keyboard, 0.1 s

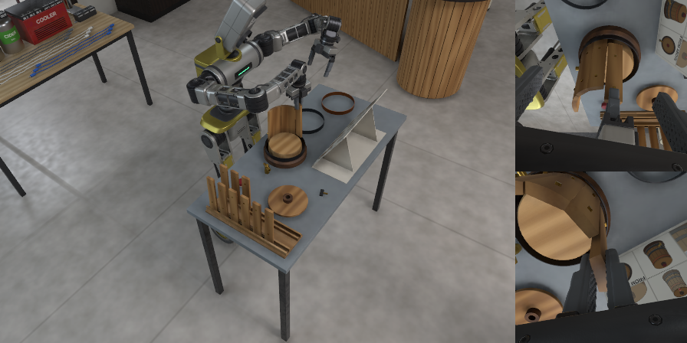R 120 1236 1573, 2 100 2, 81 -3 58, 11. L 216 1117 1692, -29 94 -19, 54 0 -84, 110. Base. Camera 1499, -4 73 69, 100 6 0

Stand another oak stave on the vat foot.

R> f8 x11
